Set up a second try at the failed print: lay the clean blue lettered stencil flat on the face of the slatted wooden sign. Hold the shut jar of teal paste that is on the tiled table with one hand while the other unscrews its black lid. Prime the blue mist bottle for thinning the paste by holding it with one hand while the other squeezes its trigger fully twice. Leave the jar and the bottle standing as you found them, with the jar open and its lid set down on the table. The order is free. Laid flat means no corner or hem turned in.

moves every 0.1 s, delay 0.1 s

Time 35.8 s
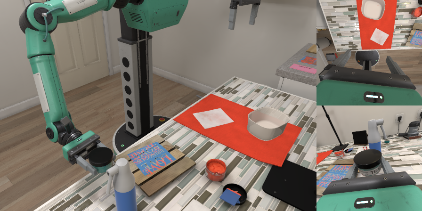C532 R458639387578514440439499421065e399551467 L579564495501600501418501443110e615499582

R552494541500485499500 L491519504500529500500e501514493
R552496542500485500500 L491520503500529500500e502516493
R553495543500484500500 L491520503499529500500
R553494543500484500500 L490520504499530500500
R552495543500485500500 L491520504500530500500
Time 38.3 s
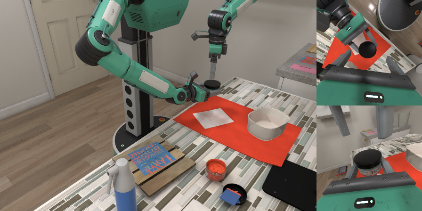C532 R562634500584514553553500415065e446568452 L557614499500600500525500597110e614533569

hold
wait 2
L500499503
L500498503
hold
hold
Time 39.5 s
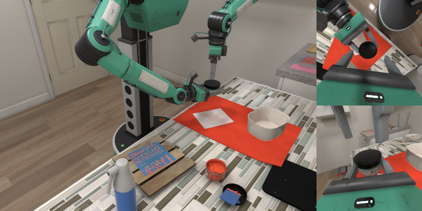C532 R562634500584514552553500415065e446568452 L557616499500600499525501597097e614534569

L500522498
L500519499500500499494
L500516500
L500513501
hold
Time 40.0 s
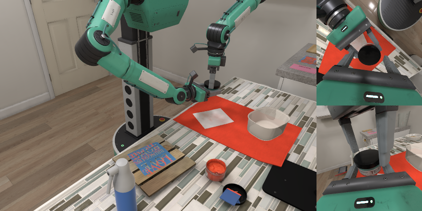C532 R562634500584514552553500415065e446568452 L557627498501600500525500597091e612541567

L500502502
hold
L500499502500500500476
hold
hold
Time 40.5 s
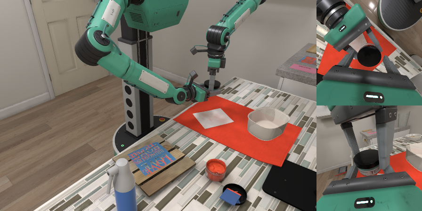C532 R562634500584514553553500415065e446568452 L558628498501600500525500597078e612542567

hold
L499499501500500500491
Le498498498
L499499501499500500490
hold
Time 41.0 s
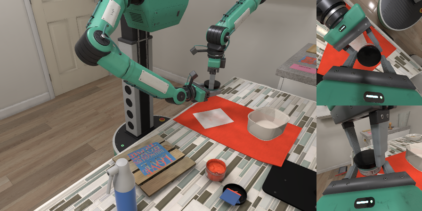C532 R561634500584514553553500415065e446568452 L557628498501600500525500597072e612542567

hold
L500499501500500501500
hold
hold
hold
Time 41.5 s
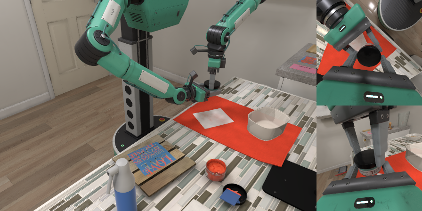C532 R562634500584514552553500415065e446568452 L558628498500600500525500597072e612542567

L500499502499488500500
L500499502500475500500
L501498501500458500500e499501499
L501499501500446501500
L500499501499441501500e500501500
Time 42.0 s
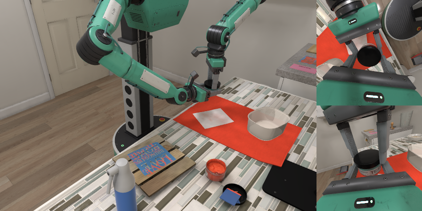C532 R562634500583514555555500417065e447567451 L558628498500600500485500599072e612542567

L499499502500441500500
R500499501500501500500 L499498502500442500500
L500499502500442500500e499502499
L500499502500442500500
R500499500 L499498502500441500500e498500498
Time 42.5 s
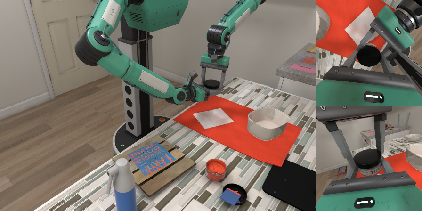C532 R562634500584514552553499415065e446568452 L558628498500600499407501536072e613542568

L498498502500442501500
L499498503500442501500e500500500
L499499503501442501500
L499498502501442500500e498500498
L498499502501443500500
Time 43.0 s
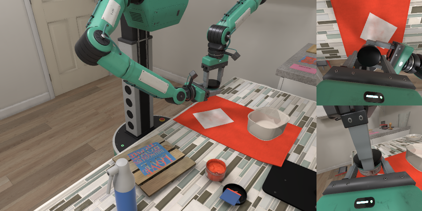C532 R561634500584514553553500415065e446568452 L558628498500600499423500437072e613542568

L498498502500443501500e499501499
L498498503500443501500
L498498503500444501500
L498499503500453501500e499503499
L498499502500466501500
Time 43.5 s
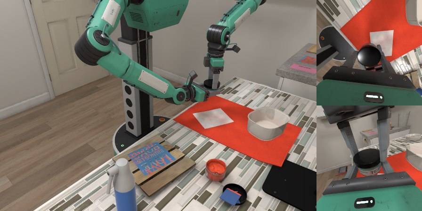C532 R561634500584514552553500415065e445567452 L558627498501600499512499401072e613543568

L498498501500482501500
hold
L498498502501499501500
hold
hold
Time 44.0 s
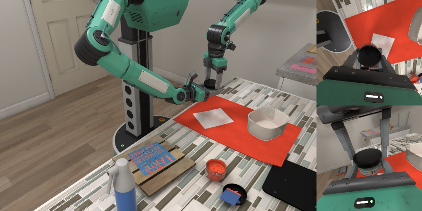C532 R561634500584514552553501415065e445568452 L558627498501600499535499406072e613543568

L499499501500501501515
L499499501500502501500
L500499502500512500500
L500499502500524500500
L500499502500540500500e499499499
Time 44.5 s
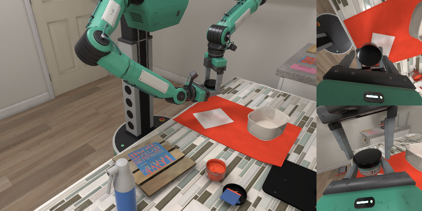C532 R562634500584514552553500415065e446568452 L558627498500600499524499403087e613543568

L500499501500551500500
L500498501500557499500e498499498
L500499502500557499500
L500499502500558499500e499498499
L500499501500557500500
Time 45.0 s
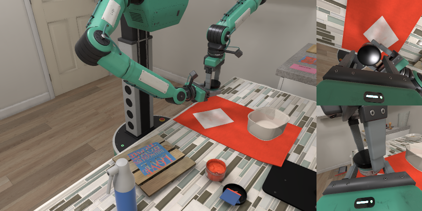C532 R562634500584514552553500415065e446568452 L558627498500600500437500423087e613543568

L500499501500558500500e499498499
L500499502500558500500
L500499502500558499500
L500499501500558499500e498500498
L500499501500558500500
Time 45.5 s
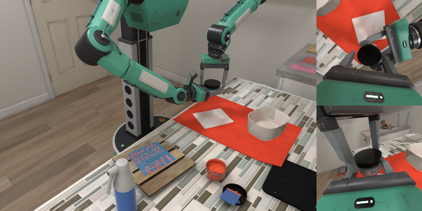C532 R562634500584514552553500415065e446568452 L558627498501600500401501516087e613542568

L500499501500557500500e499499499
L500499502500557500500
L499499502499558500500
L499499502499558500500e500500500
L500499502500556499483
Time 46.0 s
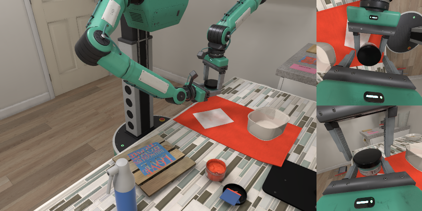C532 R562634500584514552553500415065e446568452 L558627498500600500465500593087e613542568

L500499501500546499500
L499499501500534500463
L500499501499518500500
L500499502499505500500
L500499502500489500500e499498499
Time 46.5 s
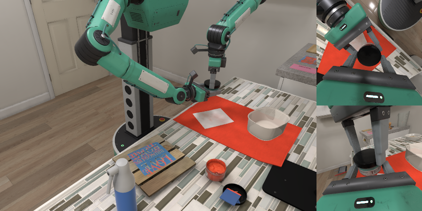C532 R562634500584515552553500415065e446567452 L558627498500600499525500597072e613542568

L500499501500476500500
L500499501500460500500
L500499501500448501500e500501500
L500498502500443501500
L500498502500443500500
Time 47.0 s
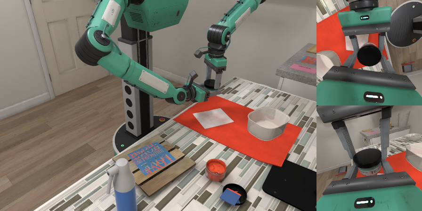C532 R562634500584514552553500415065e446568452 L558627498500600500464500593072e612542568

L500498502500442500500e499501499
L500499502500443500500
L500499501500442500500e498501498
L500499502500441501500
L500498502500441501500e500501500
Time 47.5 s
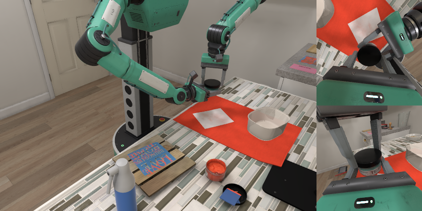C532 R562634500584514552553500415065e446568452 L558627498501600499401501516072e613542568

L500498502500442501500
L499498502500442501500e499501499
L499499502500442501500
L500499502501442501500e499501499
L500499502501442501500
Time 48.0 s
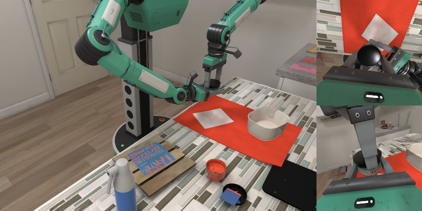C532 R561634500584514553553500415065e446567452 L558627498501600499437500422072e613542568

L500498501500443501500
L499499501500444500500e499502499
L500499502500454500500
L500498502500466500500
L500498502500482500500
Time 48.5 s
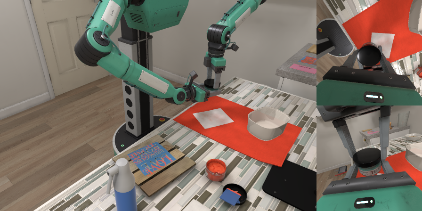C532 R562634500584514552553500415065e445568452 L558627498500600500525500403072e613542568

L500499502500493500500
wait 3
L499499501
L500498501
L500496501
L500495501
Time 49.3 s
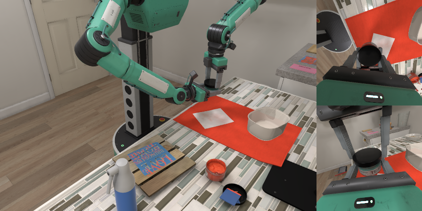C532 R562634500584514552553500415065e445568452 L558627498501600500535500406072e613543568

L500495501
L500495501
hold
L500498502
hold
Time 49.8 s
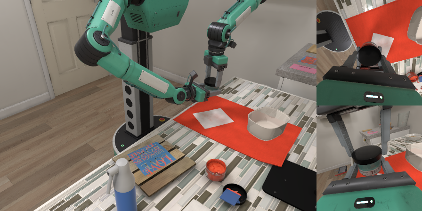C532 R562634500584514552553500415065e445568452 L558625498500600500535500406072e613542568

hold
L500492501
R499499501 L501485502
R495499494500502500500 L506483507
R489499485500504500500 L513489514e512490513
R479499471500509500500 L522499523e519495521
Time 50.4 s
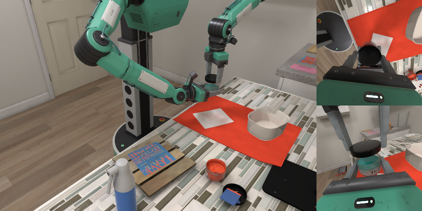C532 R561634499585514551552500415065e444568452 L559620498501600500535500406072e614539569

R471500458500512500500 L529509529e524501529
R465501450500514500500 L532515532e524507531
R464500447500515499500 L533515531e522505531
R463500446500516499500 L532516531500500500500e521504532
R462500446500516500500 L531516531
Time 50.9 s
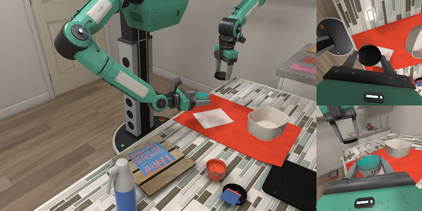C532 R546635477593514533533500406065e427563455 L573625512500600500535500406072e626539584

R462500447500516500500 L529517529
R463500447499516500500 L526519527
R462501446500515500500 L522522524
R461500446500515500500 L520524521e507510518
R459502448500516500500 L517525519e506509516
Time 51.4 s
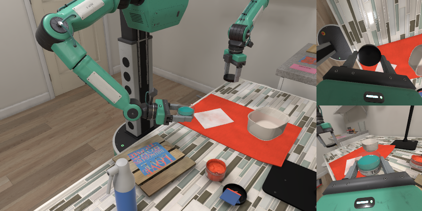C532 R526636448599514505505500400065e412558460 L588635526500600500535500406072e634543599

R457502452500516500500 L516525519
R453503455500515500500 L515526518
R451502458499515499500 L514524516
R449504459499515500500 L510523512
R448505459500515500500 L507522509
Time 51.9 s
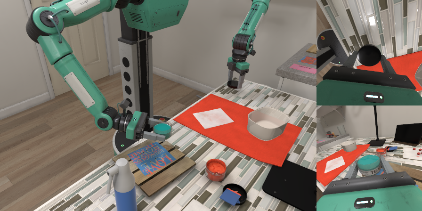C532 R503637423597514478478500402065e404554464 L596648535500600500535500406072e636549607

R448505460500515500500 L503519505e498508498
R448505460500515500500 L501515502e497507495
R448505460500515500500 L500510501
R447505459500515500500 L500507502
R448504461500515500500
